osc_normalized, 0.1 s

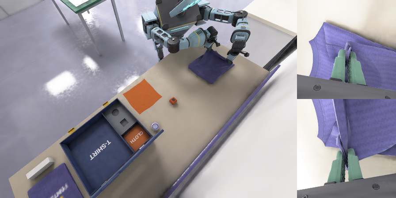R 403 216 901, -6 32 -95, 43 -85 -31, 7. L 598 301 899, -4 22 -97, 43 -88 -22, 7. Base. Camera 1173 -563 1850, -44 8 -89, 31 95 -6

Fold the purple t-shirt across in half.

[-0.018, 0.040, -0.048, 0.042, 0.015, 0.005, 0.86, -0.020, 0.040, -0.048, 0.016, 0.002, 0.013, 0.86, 0.000, 0.000, 0.000]
